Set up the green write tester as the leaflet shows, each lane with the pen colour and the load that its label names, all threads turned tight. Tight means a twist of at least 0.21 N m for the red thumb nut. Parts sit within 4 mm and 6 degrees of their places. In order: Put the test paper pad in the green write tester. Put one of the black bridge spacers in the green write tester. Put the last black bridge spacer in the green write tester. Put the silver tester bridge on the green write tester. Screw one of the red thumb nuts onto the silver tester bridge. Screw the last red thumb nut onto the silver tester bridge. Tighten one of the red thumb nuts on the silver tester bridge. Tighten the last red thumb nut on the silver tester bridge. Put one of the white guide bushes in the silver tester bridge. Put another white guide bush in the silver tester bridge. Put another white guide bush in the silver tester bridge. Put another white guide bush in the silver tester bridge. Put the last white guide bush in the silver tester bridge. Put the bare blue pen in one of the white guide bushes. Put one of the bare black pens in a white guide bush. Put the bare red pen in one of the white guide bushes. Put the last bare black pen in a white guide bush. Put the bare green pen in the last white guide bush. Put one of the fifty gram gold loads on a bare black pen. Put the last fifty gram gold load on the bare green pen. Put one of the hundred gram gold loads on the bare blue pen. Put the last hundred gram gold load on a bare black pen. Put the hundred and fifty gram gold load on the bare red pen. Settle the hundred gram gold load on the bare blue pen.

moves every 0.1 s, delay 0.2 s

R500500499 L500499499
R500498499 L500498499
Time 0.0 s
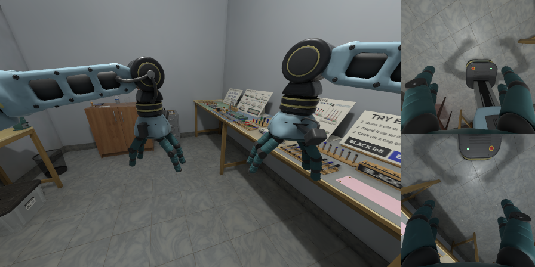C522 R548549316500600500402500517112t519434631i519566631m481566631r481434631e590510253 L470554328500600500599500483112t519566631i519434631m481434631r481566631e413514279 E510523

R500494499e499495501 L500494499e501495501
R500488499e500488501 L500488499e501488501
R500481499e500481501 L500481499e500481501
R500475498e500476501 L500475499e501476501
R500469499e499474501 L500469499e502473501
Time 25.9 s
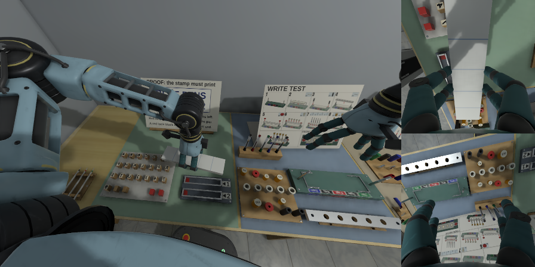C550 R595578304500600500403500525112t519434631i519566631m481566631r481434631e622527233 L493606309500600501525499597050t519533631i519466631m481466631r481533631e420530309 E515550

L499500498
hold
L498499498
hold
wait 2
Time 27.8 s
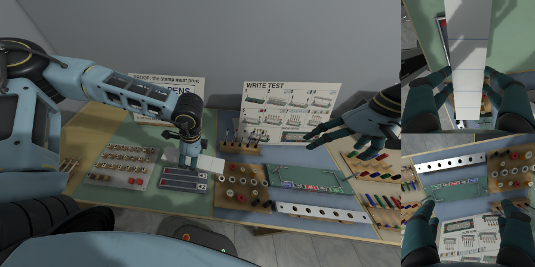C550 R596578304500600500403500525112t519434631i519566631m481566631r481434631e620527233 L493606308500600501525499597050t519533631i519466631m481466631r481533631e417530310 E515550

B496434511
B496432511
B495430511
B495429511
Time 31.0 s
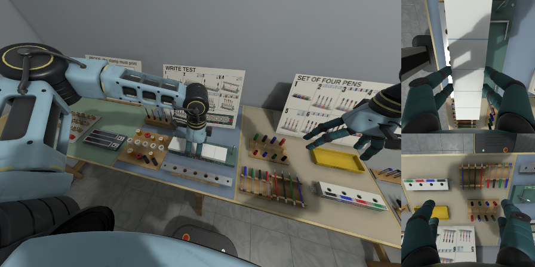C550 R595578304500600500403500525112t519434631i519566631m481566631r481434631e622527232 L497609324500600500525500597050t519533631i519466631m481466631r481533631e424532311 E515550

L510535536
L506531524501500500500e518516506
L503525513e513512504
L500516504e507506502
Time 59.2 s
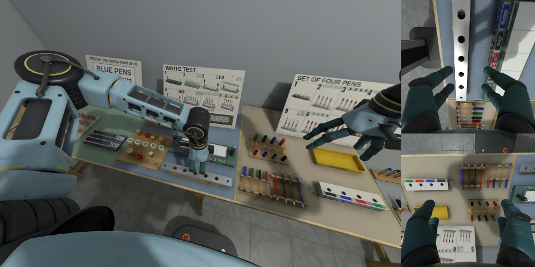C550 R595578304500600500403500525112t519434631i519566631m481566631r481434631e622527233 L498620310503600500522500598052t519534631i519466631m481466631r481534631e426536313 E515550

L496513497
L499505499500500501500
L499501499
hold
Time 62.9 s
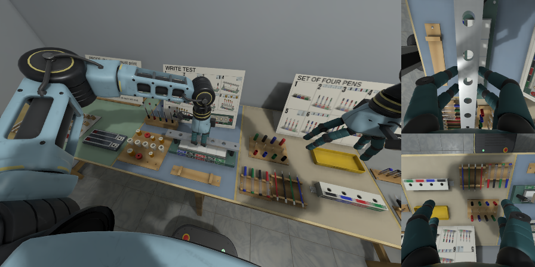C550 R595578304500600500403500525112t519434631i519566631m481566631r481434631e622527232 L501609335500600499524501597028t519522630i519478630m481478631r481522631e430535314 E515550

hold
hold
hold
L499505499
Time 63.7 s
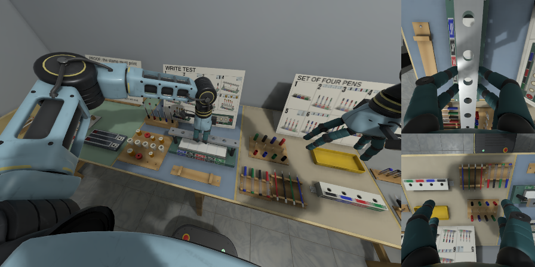C550 R595578304500600500403500525112t519434631i519566631m481566631r481434631e622527232 L502613339500600500524500597028t519522630i519478630m481478631r481522631e432537315 E515550

L499505499e502499500
hold
hold
hold
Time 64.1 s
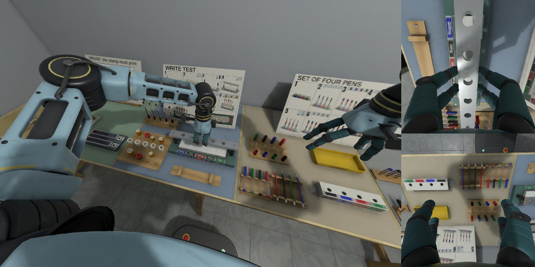C550 R595578304500600500403500525112t519434631i519566631m481566631r481434631e622527232 L502617339500600500524500597028t519522630i519478630m481478631r481522631e433538315 E515550

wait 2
L499499499499500500500
hold
L499501499
L499503499
L499505499
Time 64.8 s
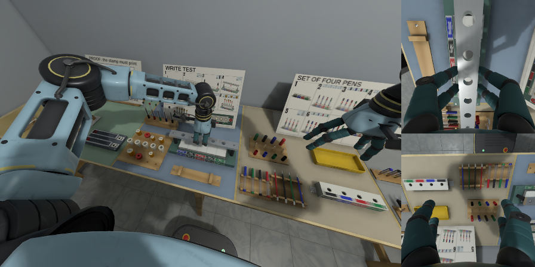C550 R595578304500600500403500525112t519434631i519566631m481566631r481434631e622527232 L502617339500600500524500597028t519522630i519478630m481478631r481522631e433538315 E515550

L499505499
L499506499
L499505499
hold
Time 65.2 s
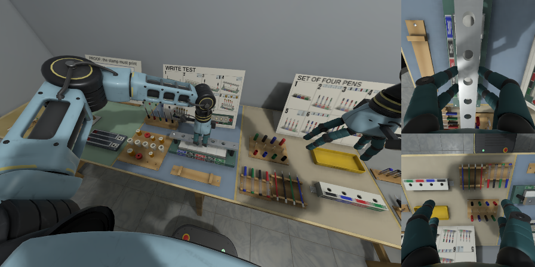C550 R595578304500600500403500525112t519434631i519566631m481566631r481434631e622527232 L502619339500600499524501597028t519522630i519478631m481478630r481522630e433539315 E515550

L500497499
L500494499
hold
hold
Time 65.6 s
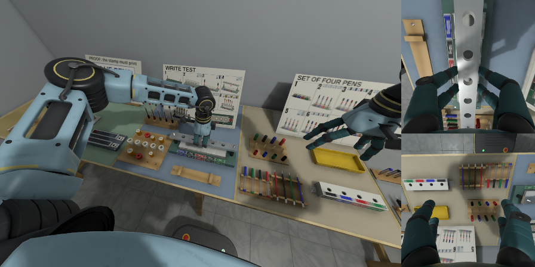C550 R595578304500600500403500525112t519434631i519566631m481566631r481434631e622527232 L502620339500600499524501597028t519522630i519478630m481478630r481522630e434540315 E515550

hold
hold
hold
L499500499
L499502499
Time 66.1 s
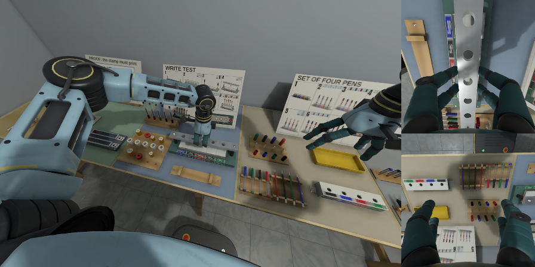C550 R595578304500600500403500525112t519434631i519566631m481566631r481434631e622527232 L502619339500600499524501597028t519522630i519478630m481478630r481522630e434539315 E515550

L499503499
L499503499
L499503499
L499502499
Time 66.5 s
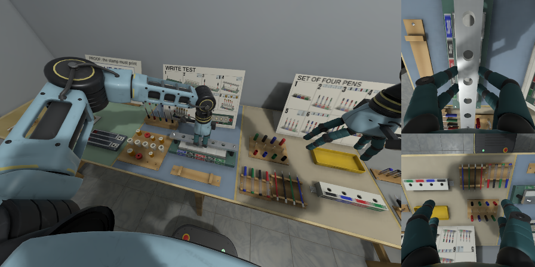C550 R595578304500600500403500525112t519434631i519566631m481566631r481434631e622527232 L502620339500600499524501597028t519522630i519478630m481478630r481522630e434540315 E515550

L499503499
hold
hold
L499502499
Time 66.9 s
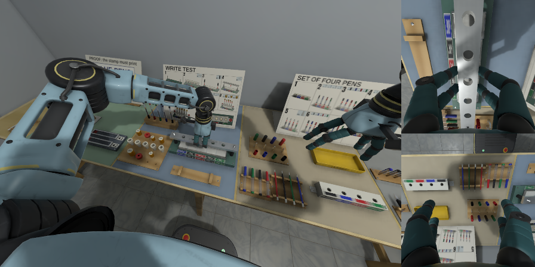C550 R595578304500600500403500525112t519434631i519566631m481566631r481434631e622527233 L502621339500600500524500597028t519522630i519478630m481478630r481522630e434540316 E515550

L499500499
L500500500
hold
L499499498
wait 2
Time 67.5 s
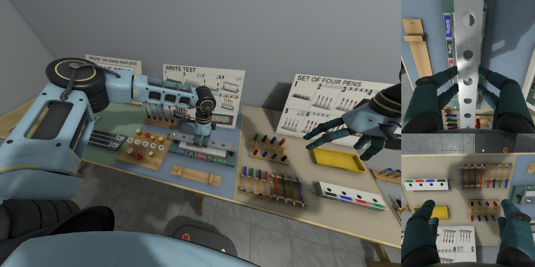C550 R595578304500600500403500525112t519434631i519566631m481566631r481434631e622527233 L502620340500600499524501597028t519522630i519478630m481478630r481522630e434540316 E515550

L498498499
L497498499
L498500499
hold
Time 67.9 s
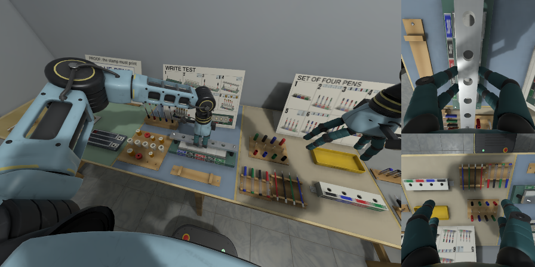C550 R595578304500600500403500525112t519434631i519566631m481566631r481434631e622527232 L502620339500600499524501597028t519522630i519478630m481478630r481522630e434540315 E515550

L499502499
hold
L499502499
hold
L499501500
L500500501
hold
L500499501
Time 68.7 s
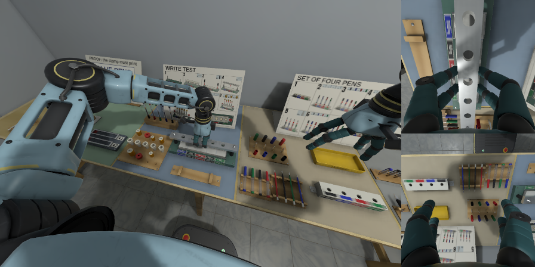C550 R595578304500600500403500525112t519434631i519566631m481566631r481434631e622527233 L502621339500600499524501597028t519522630i519478630m481478630r481522630e434540316 E515550

L500499501
L501499500
L502498499
hold
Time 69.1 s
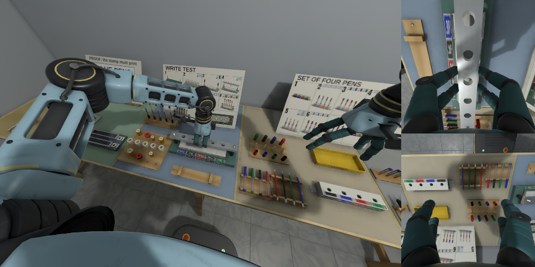C550 R595578304500600500403500525112t519434631i519566631m481566631r481434631e622527233 L502620340500600499524501597028t519522630i519478630m481478630r481522630e434540316 E515550

L501500500
hold
L499501499
L499502499
hold
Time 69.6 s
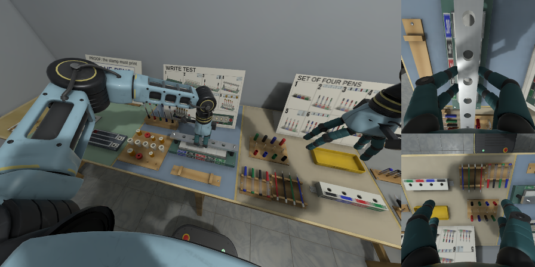C550 R596578304500600500403500525112t519434631i519566631m481566631r481434631e622527233 L503620340500600499524501597028t519522630i519478630m481478630r481522630e435540316 E515550

L499503499
hold
L500502499
L501501498
L501501497
L500500497
L499499497
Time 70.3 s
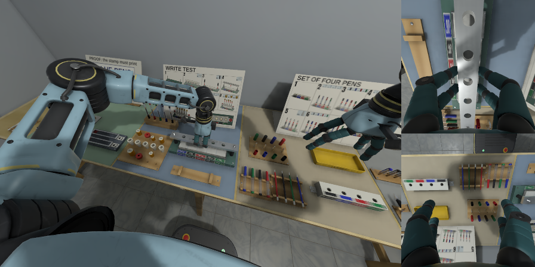C550 R595578304500600500403500525112t519434631i519566631m481566631r481434631e622527233 L503621340500600499524501597028t519522630i519478630m481478630r481522630e434540316 E515550

L499499498
L499500499
L499501499
L500502499
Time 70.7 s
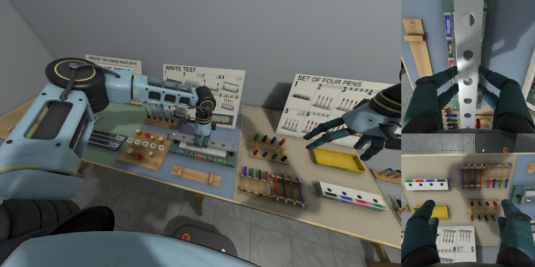C550 R595578304500600500403500525112t519434631i519566631m481566631r481434631e622527232 L502620339500600499524501597028t519522630i519478630m481478630r481522630e434540315 E515550

hold
L499502498
L499501497
L498500497
hold
L498499498
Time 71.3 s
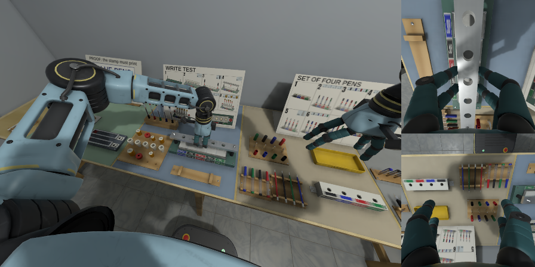C550 R595578304500600500403500525112t519434631i519566631m481566631r481434631e622527233 L502621339500600500524500597028t519522630i519478630m481478630r481522630e434540316 E515550

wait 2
L498500498
L499501499
L499502499
L498502499
L497502498
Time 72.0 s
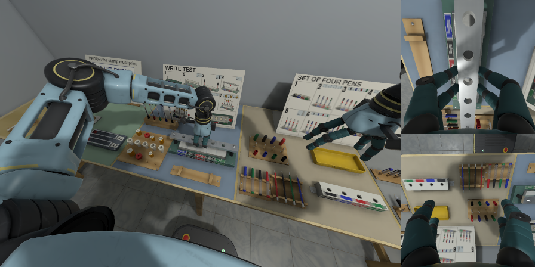C550 R595578304500600500403500525112t519434631i519566631m481566631r481434631e622527232 L502620339500600499524501597028t519522630i519478630m481478630r481522630e433540315 E515550

L497501499
L496500500
L497500499
L498501499
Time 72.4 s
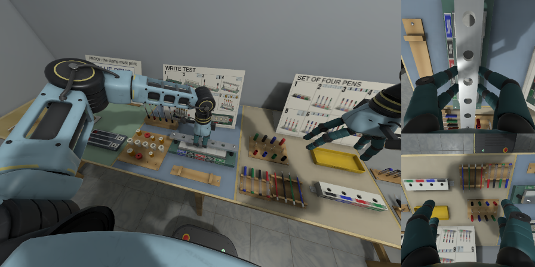C550 R595578304500600500403500525112t519434631i519566631m481566631r481434631e622527232 L502621339500600500524500597028t519522630i519478630m481478630r481522630e433540316 E515550

L499502499
hold
L499503499
L499502499
L498501500
L497501501
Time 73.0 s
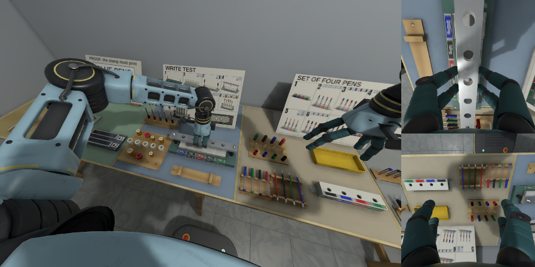C550 R595578304500600500403500525112t519434631i519566631m481566631r481434631e622527233 L502621339500600500524500597028t519522630i519478630m481478630r481522630e433540316 E515550

L498500502
L499499502
hold
L498499502
L499498502
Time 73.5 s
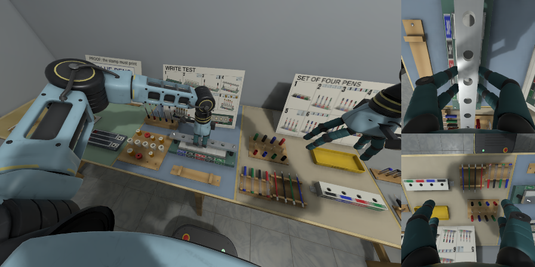C550 R595578304500600500403500525112t519434631i519566631m481566631r481434631e622527233 L502620340500600499524501597028t518522630i519478630m481478630r481522630e433540316 E515550

L500499501
L500500500
L500501500
L500502500
hold
L499503500
L501501501
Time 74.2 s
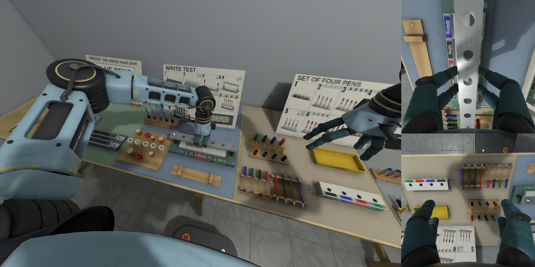C550 R595578304500600500403500525112t519434631i519566631m481566631r481434631e622527233 L502621340500600499524501597028t519522630i519478630m481478630r481522630e434541316 E515550

L502501501
L502500501
L502499500
L500499500
hold
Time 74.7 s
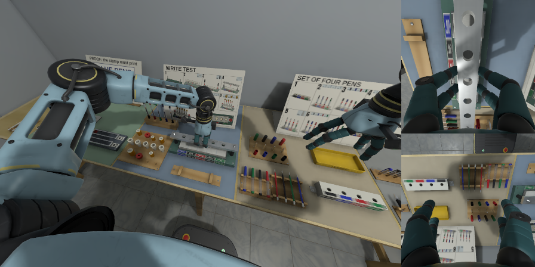C550 R596578305500600500403500525112t519434631i519566631m481566631r481434631e622527233 L503621340500600499524501597028t519522630i519477630m481477630r481522630e435541316 E515550

L499500500
L499501500
hold
L500502500
L501501500
L502500499
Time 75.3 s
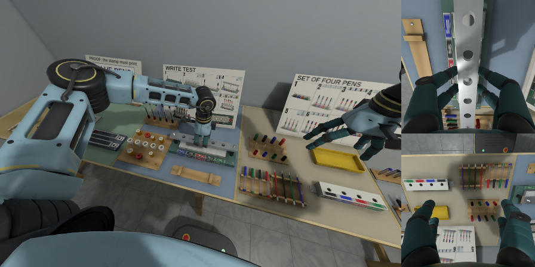C550 R595578304500600500403500525112t519434631i519566631m481566631r481434631e622527233 L502621340500600499524501597028t519522630i519477630m481477630r481522630e434541316 E515550

L501500498
L501499498
L501498498
L501499499
L500500499t500487496i500525490r500477491
